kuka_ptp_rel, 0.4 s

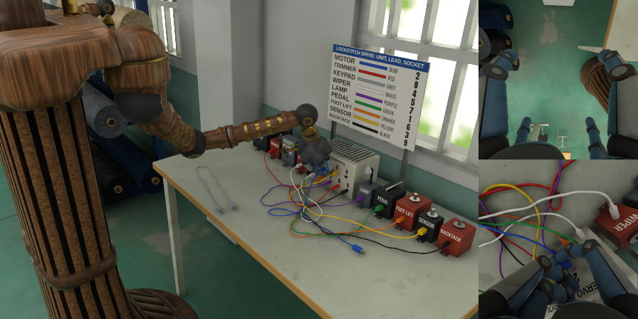R joints -45 50 76 101 -37 -93 -42, 765 -281 872, 34 0 -94, 94 0 34, 0, tips 0 33 125, 9 -1 163, -1 -29 69, -9 -1 163. L joints 107 95 -76 116 101 -100 142, 399 650 1162, 0 0 -100, 67 -74 0, 195, tips 0 110 179, 110 0 179, 0 -110 179, -110 0 179. Torso joints 342. Base. Camera -351 -1149 1640, 57 69 -45, 77 -64 -2

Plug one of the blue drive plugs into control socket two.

R: PTP_REL {A1 0.59, A2 0.42, A3 -0.50, A4 -0.61, A5 -0.31, A6 0.00, A7 0.09}
